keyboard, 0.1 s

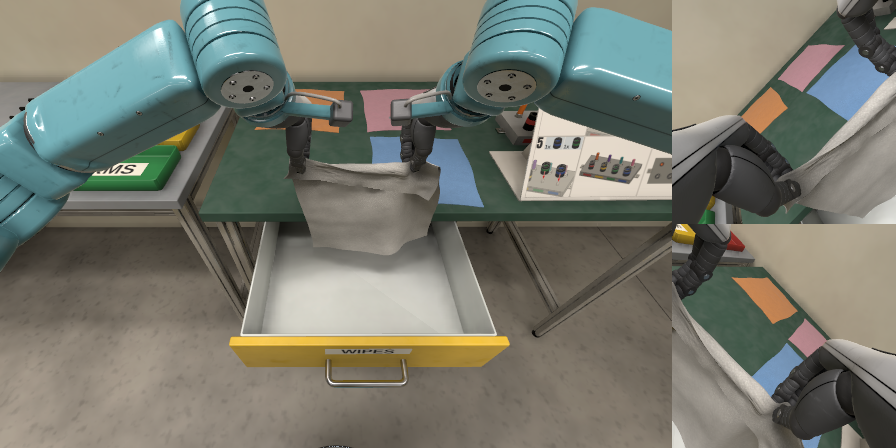R 115 271 360, -1 100 2, -9 -2 100, 0, tips 10 44 122, 20 52 125, 4 57 126. L -55 272 360, 0 100 2, -9 2 -100, 0, tips 16 -42 123, 18 -56 125, 4 -54 124. Base. Head 0 49. Camera 1310, 0 75 66, 100 0 0

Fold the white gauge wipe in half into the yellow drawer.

R> a13 r11 w11 i2 L> a12 r11 w10 i2
